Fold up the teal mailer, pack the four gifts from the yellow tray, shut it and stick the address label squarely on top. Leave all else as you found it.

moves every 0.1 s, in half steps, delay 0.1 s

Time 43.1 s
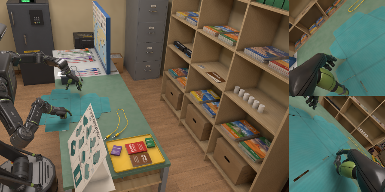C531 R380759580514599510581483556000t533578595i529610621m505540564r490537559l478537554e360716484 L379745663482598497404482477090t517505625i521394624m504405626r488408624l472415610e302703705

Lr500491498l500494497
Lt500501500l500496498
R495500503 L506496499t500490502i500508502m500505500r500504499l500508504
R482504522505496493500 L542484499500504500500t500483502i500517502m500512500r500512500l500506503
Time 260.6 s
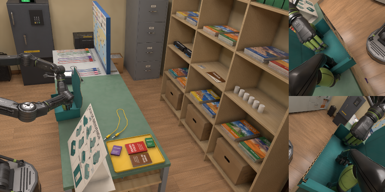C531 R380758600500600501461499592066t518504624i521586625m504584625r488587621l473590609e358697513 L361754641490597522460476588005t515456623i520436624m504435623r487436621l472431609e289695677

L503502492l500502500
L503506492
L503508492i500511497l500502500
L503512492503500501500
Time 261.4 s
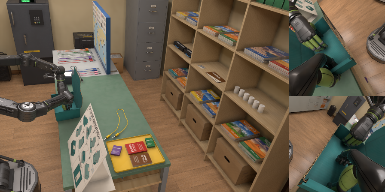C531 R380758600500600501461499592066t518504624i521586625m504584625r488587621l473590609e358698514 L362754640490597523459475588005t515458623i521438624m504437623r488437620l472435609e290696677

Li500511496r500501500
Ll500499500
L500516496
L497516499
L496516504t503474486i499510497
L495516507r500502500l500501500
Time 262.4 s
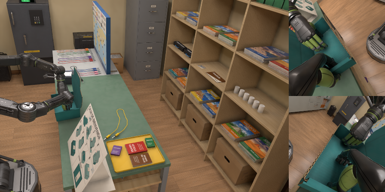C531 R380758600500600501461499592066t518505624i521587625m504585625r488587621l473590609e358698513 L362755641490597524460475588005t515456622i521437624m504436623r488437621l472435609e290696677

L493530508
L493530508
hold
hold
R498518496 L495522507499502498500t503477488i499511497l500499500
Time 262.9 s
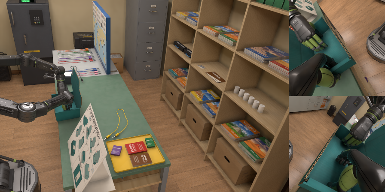C531 R380758600500600501461499592066t517505624i521587625m504585625r488587621l473590609e358698514 L362755641491597523459475588005t515456622i521437624m504436623r488437621l472435609e290696677

R498510496 L497514504496502491500t503479489i499510497m500501500
R498500496 L499506503494502487500t503480491i499509498
R498490496 L502500499493502486500t502481491
R498468496m500502500 L501498497492502484500t502482492i500509498m500501500
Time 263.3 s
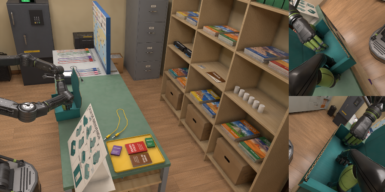C531 R380758600500600501461499592065t516506624i521587625m504585625r488587621l473590609e358697513 L362755641497598520459481589005t516456622i521437624m504436623r488436621l472435609e286697679

R498444496501500502500t500500501i500501500 L497496495494502483500t502483493
R499426498m500501500 L493496495495502485500t503484493i500509497
R499420498500502500500e508458498 L494498496496502487500t503483493i499511497m500503499l500502500
R502422499e506458499 L497500499496500487500
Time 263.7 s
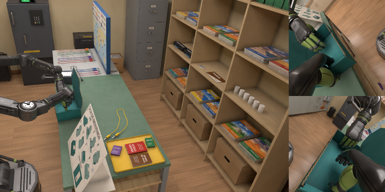C531 R380749599498600501461498592066t515506625i521587625m504587625r488587621l473590609e359693511 L363754640509599515459490591005t515456622i521436625m504435624r488436622l472434609e281698682

R503430496500504500500e504462494 L504500503496500487500t502484493
R500450496503514501500 L520500513498504492500
R498472492503524501500 L536500522500506496500
R499484489503530501500 L544498525499506498500
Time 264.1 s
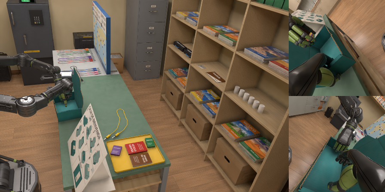C531 R381735599499600502464498593066t515506625i521587625m504587625r488587621l473590609e360685509 L364754641517598511459496591005t515455623i521436625m504435624r488436622l472436609e279700683

R499484489503530501500 L545498527500504500500
R497484490503530501500 L545498527502504499500
R496484491502528499500 L543498528502504499500
R496482491502528499500 L543498528502506499500
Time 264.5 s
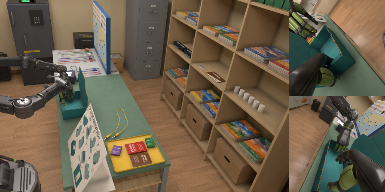C531 R381731597499600504488496599066t515506625i521587625m504587625r488587621l473590609e360682502 L375754647518598511464497593005t515455623i521436625m504435624r488436622l472436609e287700678

R496482493503528501500 L542498526
R497490495 L525498514501502497500
R498496496500506500500 L506498504
R497498499 L498498501
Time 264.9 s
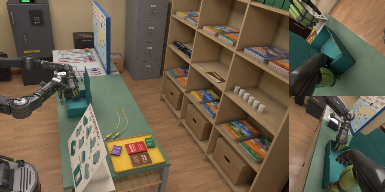C531 R380728596499600505505495600066t515506625i521587625m504587625r488587621l473590609e359679497 L383754652518598510467496594005t515455623i521436625m504435624r488436622l472436609e295699671

hold
R498496496t500495500i500505500m500504500r500505500l500504499 L498498501500500500500t502488495i500509497r500502499
R508482485504506498500 Lt501496499i500503500m500501500r500501500
R519468471506512499500e495486471 Lt500501500i500499500m500499500r500499500l500499500
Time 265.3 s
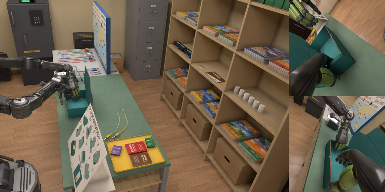C531 R380728596500600505506495600066t515506625i521587625m504588625r488588621l473590609e359679497 L383754653518598510467496594005t515455623i521436625m504435624r488436622l472436609e295699671

R520460463506514499500i500501500e490484462 L496498497t500503500i500497500m500497500r500497500l500496500
R517458462506514499500m500501500e489484465 L496494497t500505500i500495500m500494500r500495500l500494500
R510456466506514499500 L497470499t500525501i500482500m500485501r500489500l500487500
R501456466506514499500 L498442501t500538501i500472500m500477502r500475500l500476499
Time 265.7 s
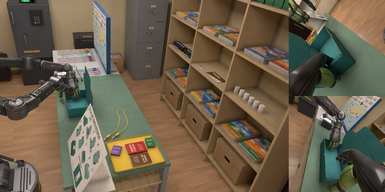C531 R385721589501600509516490598075t515502625i521592625m504591625r487592621l473592608e357676489 L383754653518598510467496594011t515459623i521433625m504432624r488433622l472433609e295699671

R495454467506512499500 L496414502498496501500t500534501i500478500m500481502l499478499
R493456468505510497500 L490404503496492502500i500490500m500487500r500486500l501486498
R490460471504508498500 L483418506495486503500m500496500r500495499l501495499
R486464476504506498500 L476442510493478504500i500501500m500499499
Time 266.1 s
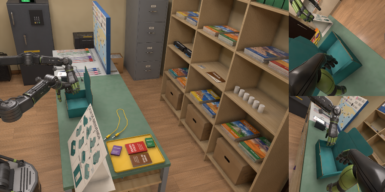C531 R385711582503599514525486596075t515502625i521592625m504592625r487592621l473592608e353673481 L382738653518598509464497593072t515496625i521407626m504410626r487410622l472408608e293692675

R482464478504506500500 L471456514489472505500r500499500
R478462478504506500500 L469462518487470506500
R477460476504506498500 L468462516487468506500
R476458474504506498500 L465462515487468506500
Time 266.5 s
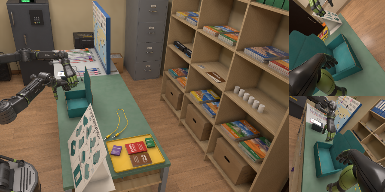C531 R383705578505599516529483594075t515502625i521592625m504592625r487592621l473592608e350671474 L377728655513599506450502586075t515498624i521408626m504409625r487408622l473408608e286688681

R473460473504506498500e480482474 L463460512488470504500
R471458474504506498500 L463460507488472504500
R469456473504506500500 L457454504488474504500
R469456473504506500500 L453446499489474501500
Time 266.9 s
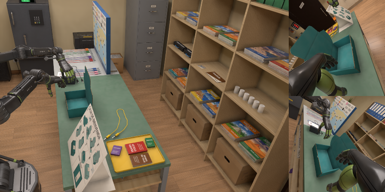C531 R377695572507598519534479592075t515502625i521592625m504592625r487592621l473592608e345667468 L369720658509600498429507570075t515498624i521408626m504409625r487408622l473408608e276686687

R471458472502504499500 L443436488490478498500
R471456472504504498500 L435430477491482496500
R469456473504506498500 L432426471493486495500
R472460476504506500500 L436428470495488494500
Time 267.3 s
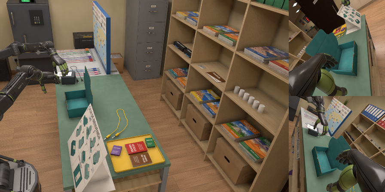C531 R372687567509597521537477590075t515502625i521592625m504592625r487592621l473592608e341666462 L359708656510599493420512558075t515498624i521408626m504409625r487408622l473408608e263682693

R483474484 L459456480
L487484491
hold
hold
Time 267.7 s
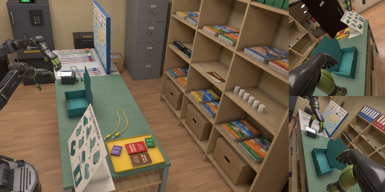C531 R367680562510597524539474588075t515502625i521592625m504592625r487592621l473592608e338665459 L348697651515598491416517552075t515498624i521408626m504409625r487408622l473408608e256679694

hold
hold
R493496499 L493496499
R493494499 L491496500
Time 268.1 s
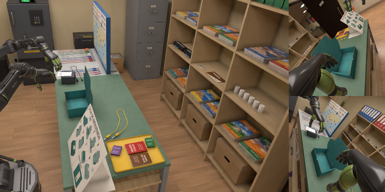C531 R368681563509597524539475588075t515502625i521592625m504592625r487592621l473592608e338665460 L349697651514599491416517552075t515498624i521408626m504409625r487408622l473408608e256679694

R495496498
hold
R497498499
hold
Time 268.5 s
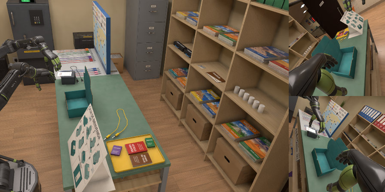C531 R367680563510597524539475588075t515502625i521592625m504592625r487592621l473592608e338665459 L348697651514599491416517552075t515498624i521408626m504409625r487408622l473408608e255679694

hold
L498496496
L498492492498504496500
L500486482494508492500e498496501
L500480473490512489500e498496501
L500474464488516486500e500498500
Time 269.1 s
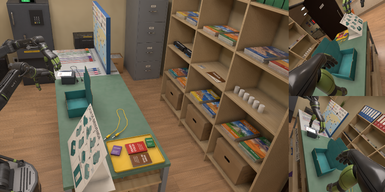C531 R367680563510597524539475588075t515502625i521592625m504592625r487592621l473592608e338665459 L348696649517598488418520554075t515498624i521408626m504409625r487408622l473408608e255678694

L499466458485518483500e498504501
L500456451482520478500e498504501
L499448449478520473500e500502500
L500438446474520470500e496504502
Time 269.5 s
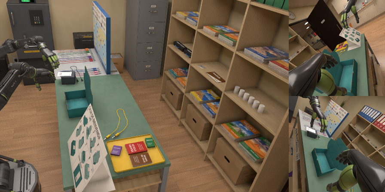C531 R367680563510597524539475588075t515502625i521592625m504592625r487592621l473592608e338665459 L349690642525594478428533560075t515498624i521408626m504409625r487408622l473408608e255678694

L499428449472518467500e498504501
L498418452471514463500e498504501
L497412459465510462500e500500500
L500408469463504462500e500502500
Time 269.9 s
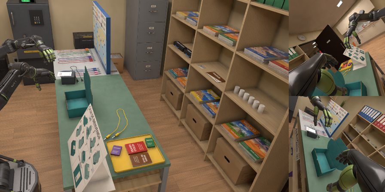C531 R367680563510597524539475588075t515502625i521592625m504592625r487592621l473592608e338665459 L350673628543577454451563560075t515498624i521408626m504409625r487408622l473408608e255678694

L502406481463498462500e500504500
L505406493462490465500e500506500
L511412508463482471500e500504500
L514422520466476477500e500504500
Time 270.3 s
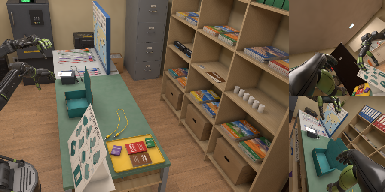C531 R367680563510597524539475588075t515502625i521592625m504592625r487592621l473592608e338665460 L351652623562548437471588539075t515498624i521408626m504409625r487408622l473408608e254679694

L518434531467472483500e498506501
L521452541470468493500
L525474546477464503500
L526490547483462511500e500504500
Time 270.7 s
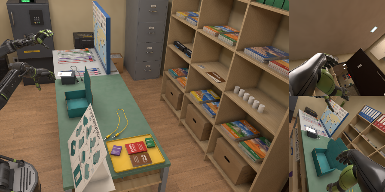C531 R367680563510597524539475588075t515502625i521592625m504592625r487592621l473592608e338664459 L356637630578525443477597511075t515498624i521408626m504409625r487408622l473408608e254679695

L526504547487462518500e504506500
Re500496500 L524524544494466528500e505502502
L516534537501470533500e504500500
L507548528507476537500e504496498
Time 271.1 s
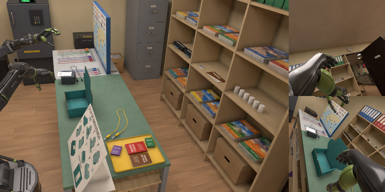C531 R366680563509597524539475588075t515502625i521592625m504592625r487592621l473592608e338665460 L362638641588531463464593494075t515498624i521408626m504409625r487408622l473408608e254680694

L499564516512484541500e504502500
L487564504515492544500e504498498
L477572494519500547500e504500500
L469564487521508543500e504496500
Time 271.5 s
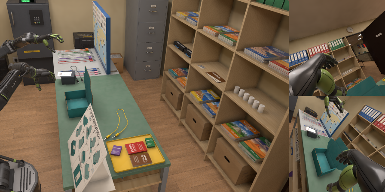C531 R367681563509597523539475588075t515502625i521592625m504592625r487592621l473592608e338665459 L362653646577559477438578494075t515498624i521408626m504408625r487408622l473408608e254680694

L462570483521512543500e504502500
L454554480520516539500e504498500
L451548478520520535500e504494498
L451544478518522531500e504500500
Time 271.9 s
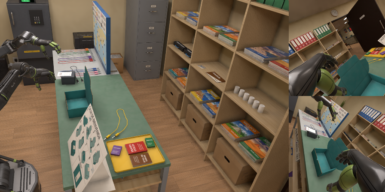C531 R367680563510597524539474588075t515502625i521592625m504592625r487592621l473592608e338665460 L354668643553583483417555510075t515498624i521408626m504408625r487408622l473408608e255679694

L453536481516522528500
L456532484514520524500
L462518486511518517500
L470516488507516514500
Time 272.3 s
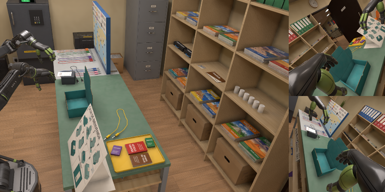C531 R367680563510597524539475588075t515502625i521592625m504592625r487592621l473592608e338665460 L344677639534593487411537528075t515498624i521408626m504408625r487408622l473408608e255679694

L477510494505512511500
L487504496504508507500
L492500497
hold
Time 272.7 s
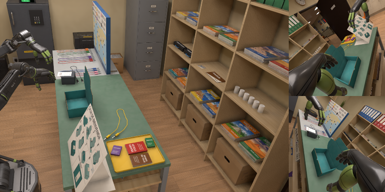C531 R367680563510597524539475588075t515502625i521592625m504592625r487592621l473592608e338665460 L338680637524597489412526539075t515498624i521408626m504408625r487408622l473408608e255679694

hold
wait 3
L500500500
hold
hold
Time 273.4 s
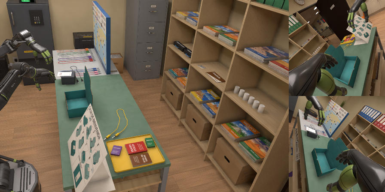C531 R367680563510597524539475588075t515502625i521592625m504592625r487592621l473592608e338665460 L338680637523597489412526540075t515498624i521408626m504408625r487408622l473408608e255679694

hold
B500499500
B500496501
L499498498 B499491502
B498484503
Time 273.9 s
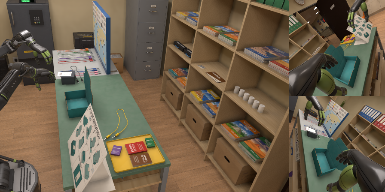C531 R367680563510597523539475588075t515502625i521592625m504592625r487592621l473592608e338665459 L338680637523597489412526539075t515498624i521408626m504408625r487408622l473408608e255679694

B497478504
B497473505
B496468506
B496462507
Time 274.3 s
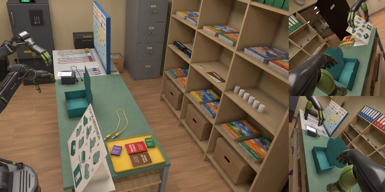C531 R369680555509597524538475589075t515502625i521592625m504592625r487592621l473592608e341665451 L339680629524597489411526538075t515498624i521408626m504408625r487408622l473408608e256679685

B495458507
B495454508
B495450509
B494446510
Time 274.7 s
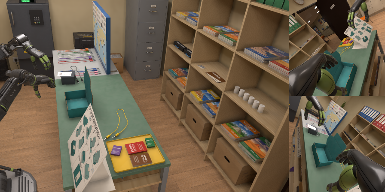C531 R373680541509597524536475590075t515502625i521592625m504592625r487592621l473592608e348665436 L343681614524597490411526536075t515498624i521408626m504408625r487408622l473408608e258679668

B493442511
B493439511
B494437511
B494436512
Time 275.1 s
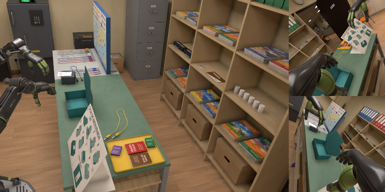C531 R380680520508597524533475591075t515502625i521592625m504592625r487592621l473592608e359665415 L347680593524597491409526533075t515498624i521408626m504408625r487408622l473408608e261679644

B493434513
B492433512
B493432512
B493433512
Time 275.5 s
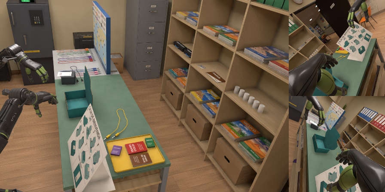C531 R389680500507597524530475592075t515502625i521592625m504592625r487592621l473592608e372665392 L353681572524597492408526531075t515498624i521408626m504408625r487408622l473408608e265679617

B493434512
B493435512
B493436512
B493438512
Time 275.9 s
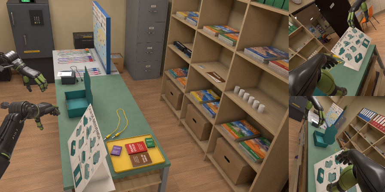C531 R400680474506597525527474593075t515502625i521592625m504592625r487592621l473592608e386665368 L361680544525597493407526527075t515498624i521408626m504408625r487408622l473408608e271679589

B494441511
B494444510
B494447509
B494451509
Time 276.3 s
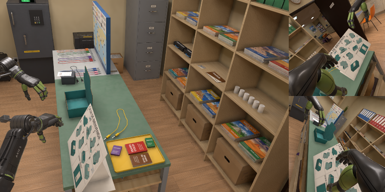C531 R409680454505597525524474594075t515502625i521592625m504592625r487592621l473592608e399665348 L368680522525597494406526524075t515498624i521408626m504408625r487408622l473408608e277679564

B495456508
B496461507
B497466507
B497470506
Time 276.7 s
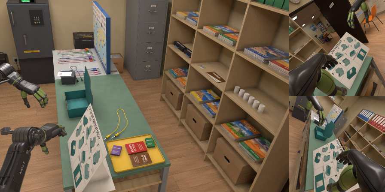C531 R417680438505597525521474594075t515502625i521592625m504592625r487592621l473592608e409665332 L374680506525597494406526522075t515498624i521408626m504408625r487408622l473408608e282679546

B497475505
B497481503
B498487502
B499493501
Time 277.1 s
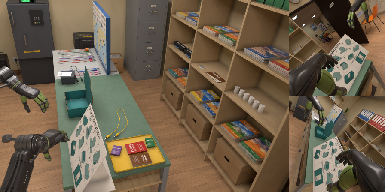C531 R421680431504597525520474595075t515502625i521592625m504592625r487592621l473592608e415665324 L378680498525597495405525520075t515498624i521408626m504408625r487408622l473408608e284679536

B500497501
B501495504
B502490509
B502483514
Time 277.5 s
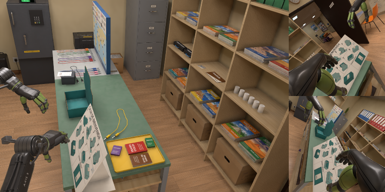C531 R422680429504597525519475595075t515502625i521592625m504592625r487592621l473592608e417665322 L378680496525597495405526520075t515498624i521408626m504408625r487408622l473408608e285679533

B502476519
B503469524
B504464528
B505459532
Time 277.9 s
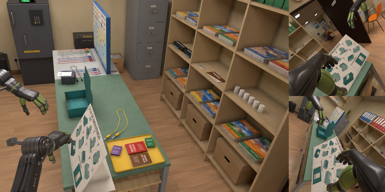C531 R427680428503597525514475596075t515502625i521592625m504592625r487592621l473592608e427665320 L379680492525597496404526514075t515498624i521408626m504408625r487408622l473408608e285679524

B506455537
B507450540
B507446543
B507443545
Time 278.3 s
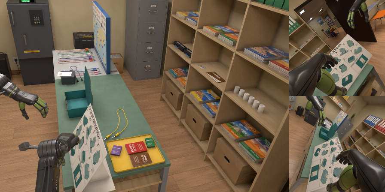C531 R435680426501597525505475597075t515502625i521592625m504592625r487592621l473592608e449665319 L382680486526597498404526505075t515498624i521408626m504408625r487408622l473408608e284679506

B508440548
B509437550
B509436552
B509435552
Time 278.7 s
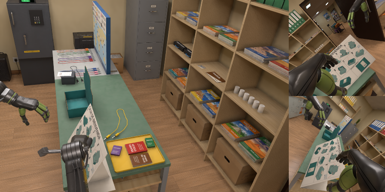C531 R450680424497597525490475596075t515502625i521592625m504592625r487592621l473592608e477665320 L388680474526597502404526490075t515498624i521408626m504408625r487408622l473408608e288679482

B509434553
B509434553
B509436551
B509437550
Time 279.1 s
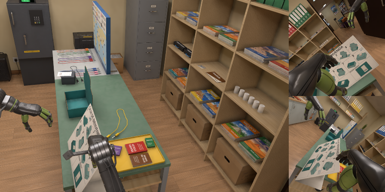C531 R462680424493597524476475594075t515502625i521592625m504592625r487592621l473592608e507665327 L394680466525597506406526477075t515498624i521408626m504408625r487408622l473408608e295679456

B509439549
B508441547
B507444545
B506448542
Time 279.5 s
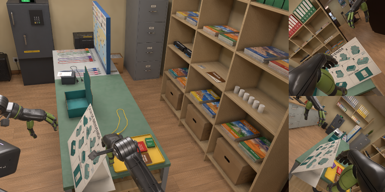C531 R478680427489597523461475589075t515502625i521592625m504592625r487592621l473592608e535665337 L404680457524597510411526461075t515498624i521408626m504408625r487408622l473408608e306679434

B506452538
B506457534
B505462531
B504467526
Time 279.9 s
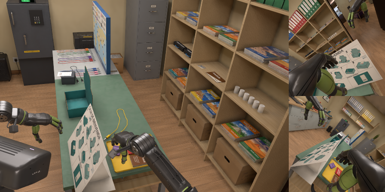C531 R488680431486597522451474583075t515502625i521592625m504592625r487592621l473592608e555665348 L411680451522597513417526451075t515498624i521408626m504408625r487408622l473408608e316679417

B503473521
B502479517
B501485512
B501492507
